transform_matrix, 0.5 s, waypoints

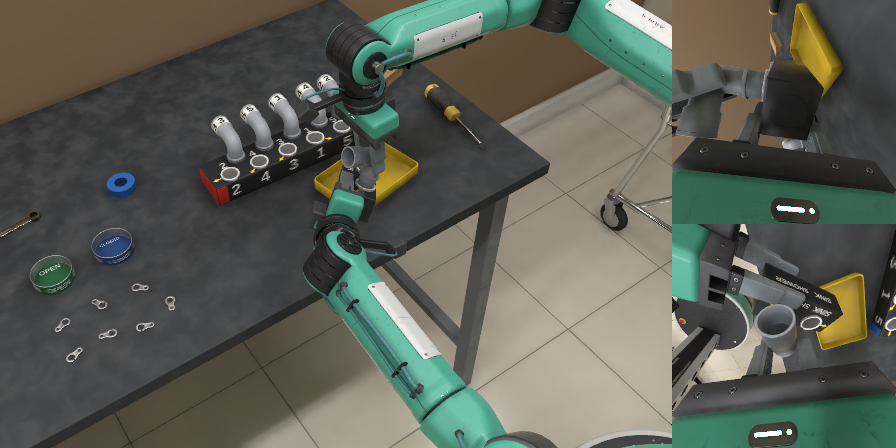R 643 -306 183, -10 -4 -99, 63 -78 -3, 27. L 691 -288 123, 5 -96 -27, 31 28 -91, 46. Camera 592 586 1002, 8 -67 -74, -99 -10 -2
right matrix: 0.773 0.627 -0.097 0.643 0.627 -0.778 -0.036 -0.306 -0.098 -0.033 -0.995 0.183; gripper: 0.027
left matrix: -0.951 0.306 0.049 0.691 0.039 0.275 -0.961 -0.288 -0.308 -0.911 -0.274 0.123; gripper: 0.046

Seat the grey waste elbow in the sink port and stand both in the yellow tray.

right matrix: 0.946 0.246 -0.211 0.646 0.277 -0.951 0.136 -0.319 -0.167 -0.187 -0.968 0.196; gripper: 0.000
left matrix: -0.953 0.300 0.047 0.695 0.034 0.258 -0.966 -0.284 -0.302 -0.918 -0.256 0.122; gripper: 0.036
